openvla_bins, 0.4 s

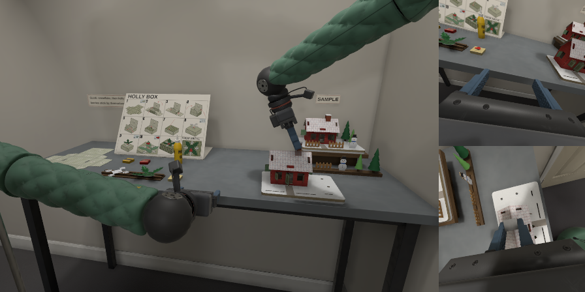R 242 -6 731, 41 89 18, -19 27 -94, 24. L -56 127 632, 18 -1 98, 98 5 -18, 92. Base. Camera 334, 0 -96 -28

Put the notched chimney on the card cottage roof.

128 137 131 128 128 128 51 128 128 128 128 128 128 214 128 128 128
